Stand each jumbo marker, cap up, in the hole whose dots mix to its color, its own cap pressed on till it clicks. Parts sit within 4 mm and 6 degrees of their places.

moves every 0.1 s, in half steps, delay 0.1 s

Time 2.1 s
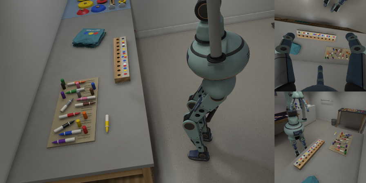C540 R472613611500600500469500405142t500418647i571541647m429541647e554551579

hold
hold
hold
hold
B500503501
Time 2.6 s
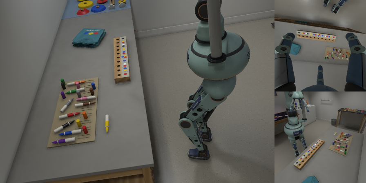C540 R473613610500600500469500405142t500418647i571541647m429541647e554551579

B501506504
B501510506
B501513507
B502517509
B502519511
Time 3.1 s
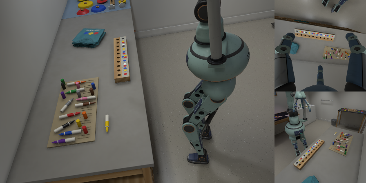C540 R470613603500600500471500404142t500418647i571541647m429541647e551551573

B502522512
B502525514
B502528515
B503530517
B503532518
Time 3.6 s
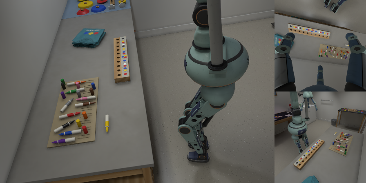C540 R463613585500600500476500403142t500418647i571541647m429541647e546551559

B503534518
B503536520
B503537520
B503538521
B503539522
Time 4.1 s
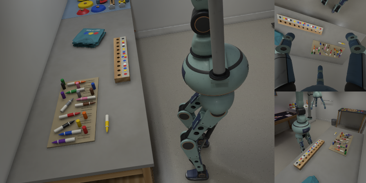C540 R456613559500600500483500401142t500418647i571541647m429541647e540551540

B503540522
B503540522
B504540522
B504538521
B503538521
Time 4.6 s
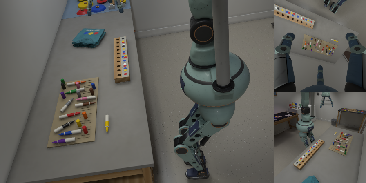C540 R449613530500600500492500400142t500418647i571541647m429541647e535551517

B503537520
B503535520
B503534519
B503532518
B502530516
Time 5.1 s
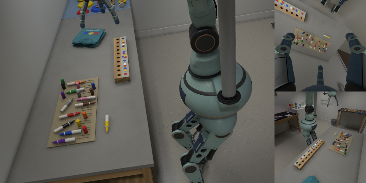C540 R446613503500600500499500400142t500418647i571541647m429541647e533551498

B502528515
B502525514
B502522513
B502520511
B502516509
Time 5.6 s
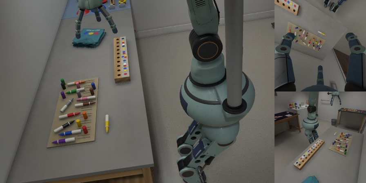C540 R445613485500600500504500400142t500418647i571541647m429541647e532551484

B501513507
B501510505
B501506503
hold
hold
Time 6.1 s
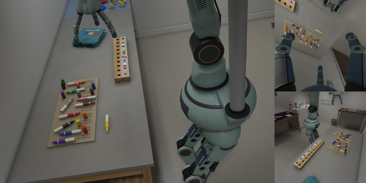C540 R444613479500600500506500400142t500418647i571541647m429541647e531551479

hold
hold
hold
hold
hold
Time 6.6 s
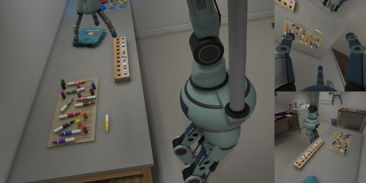C540 R444612479500600500506500400142t500418647i571541647m429541647e531551479

R485516507t500503500i497498500m503498500
R473534513t500512500i490494500m510494500
R469546512500498500500i490494500m510494500
R473550510t500510499i491495499m509495499
R474550508500498503500t500507499i491495499m509495499
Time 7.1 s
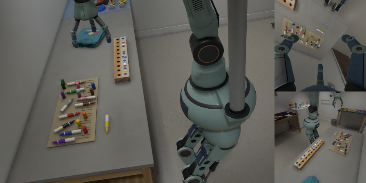C540 R439621482500600500507500400122t500430647i560534647m440534647e525553479

R473550510t500506500i490495500m510495500
R472550507499498502500t500505500i489494500m511494500
R472552507t500506500i489494500m511494500
R470550508t500507500i490494500m510494500
R471548506500498503500t500508500i490494500m510494500
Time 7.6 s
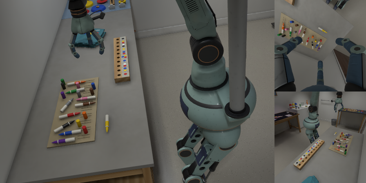C540 R431635484499600499508499400093t500440646i545526646m455526646e516556480

R471550506t500509500i490494500m510494500
R471550506500498503500t500509500i490494500m510494500
R468550506t500509500i490494500m510494500
R468550506499498502500t500511500i490494500m510494500
R468550506499496502500t500512500i490494500m510494500
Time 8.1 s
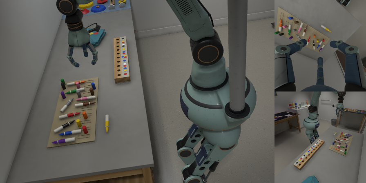C540 R423649486498600499510499401061t500454646i530518647m470518647e507560481

R468548506t500512500i496497500m504497500
R468548504500498503500t500512500i496497500m504497500
R468550504t500512500i497498500m503498500
R468548504500498503500t500502499i494497498m506497498
R466548505500498503500t500510496i482490493m518490493
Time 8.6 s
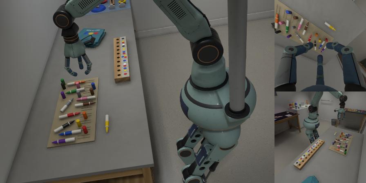C540 R414662487497600499512499401038t500471646i523513646m477513646e496566482

R466548505500498503500t500503499i496498499m504498499
R465548504t500511497i490495496m510495496
R468546504499498502500t500497502i506503503m494503503
R465546504499498504500t500498502i508504503m492504503
R465548504499498504500
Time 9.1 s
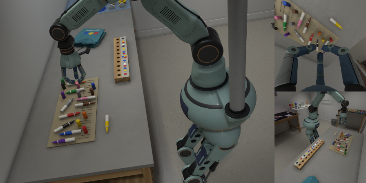C540 R404675488495600499514499401026t500475645i517509645m483509645e486575483

R466546502500498503500i505503502m495503502
R465548504500498503500
R466546502499498504500
R466546502499498504500
R463546503499498504500
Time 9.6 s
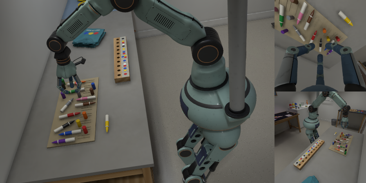C540 R395688489492600498516500401034t500475646i522512647m478512647e476585484

R463546503500498503500
R464548501500498503500
R464546501499498504500
R467548501499498504500
R469550502499498504500
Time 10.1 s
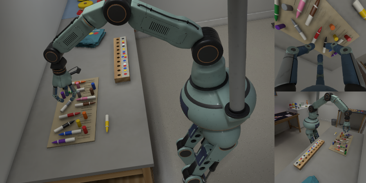C540 R385700490490599498518500402034t500475646i522512647m478512647e468597484

R473550500500498503500
R483544500500498503500
R494538498
R500520500
R500506500
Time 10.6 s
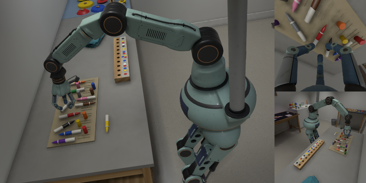C540 R381711490488599498519500402034t500475646i522512647m478512647e464606485

hold
hold
hold
R502516501
R502534504
R504542505
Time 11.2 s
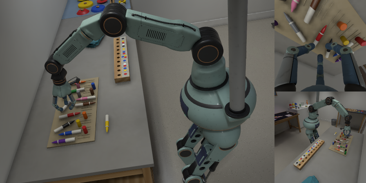C540 R381715490488599498519500402034t500475646i522512647m478512647e463608485

R502538504
R502538501
R502536501500502500500
R500522500
hold
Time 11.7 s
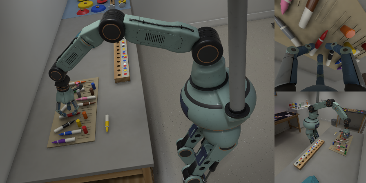C540 R382724491488599498518500402034t500475646i522512647m478512647e461613485

hold
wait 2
R500502500
R502506501
R502510501
R502512501
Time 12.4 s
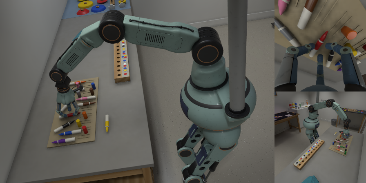C540 R382725491488599498518500402034t500475646i522512647m478512647e461614485

R502512501
R502512501
R500512500
R500512500
R501512498
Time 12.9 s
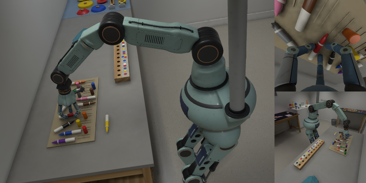C540 R382728491488599498518500402034t500475646i522512647m478512647e460616486

R500512500t500502500i497499500m503499500
R500510500t500504500i495498500m505497500
R500500500t500504500i496498500
Rt500504501i497498501m505497500
Rt500504500i497498500m505497499
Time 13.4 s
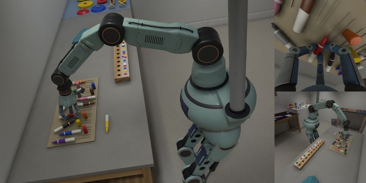C540 R382729491488599498518500402025t500478647i518510647m483510647e460616485

Rt500499500i496497500m501499500
Rt500503498i497498498m503498498
Rt500505498i497498498m504497498
Rt500509496i494496496m508495496
R500502500t500511496i491494495m510493495
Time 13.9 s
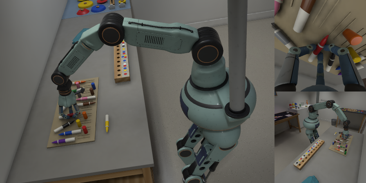C540 R382729491488599498518500402020t500479646i514509646m487509646e460616485

Ri492493495m508493495
Ri493494496m507494495
Rm506494496
hold
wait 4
R500484503
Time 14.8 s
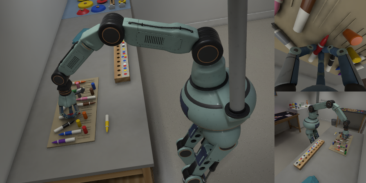C540 R382729491488599498518500402013t500480646i509508643m492508643e460616485

R504464505501498498500
R515446521507494488500
R531440540513490475500
R546444559519486467500
R559450572524484460500
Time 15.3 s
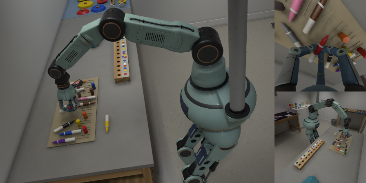C540 R387717497500600504524504403012t500480646i508508643m492508643e462610487

R566458583527484456500
R568466584527486456500
R569470585529486454500
R571474586530484452500
R571480586527484453500
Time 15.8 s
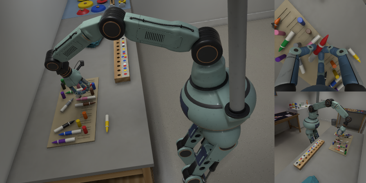C540 R407707519536589529541513410012t500480646i508508643m492508643e461614490

R572482585527486453500
R574484586529486450500
R571488586528486451500
R574492589528486448500
R574494586527488450500
